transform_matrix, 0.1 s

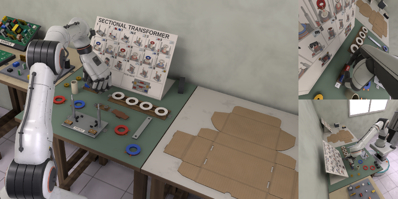R 702 133 21, 3 27 -96, -11 -96 -28, 14, tips 24 42 154, 25 92 156, 9 61 106, -14 57 94, -31 56 84. Base. Camera -444 -493 899, 77 24 -58, 33 -94 5
matrix: 0.994 -0.108 0.034 0.702 -0.113 -0.955 0.274 0.133 0.003 -0.276 -0.961 0.021; gripper: 0.014; thumb: 0.024 0.042 0.154; index: 0.025 0.092 0.156; middle: 0.009 0.061 0.106; ring: -0.014 0.057 0.094; little: -0.031 0.056 0.084
base: 0.000 0.000 0.000

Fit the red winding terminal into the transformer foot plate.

matrix: 0.994 -0.107 0.034 0.703 -0.113 -0.955 0.274 0.133 0.003 -0.276 -0.961 0.018; middle: 0.009 0.062 0.105; ring: -0.015 0.057 0.094; little: -0.030 0.056 0.084
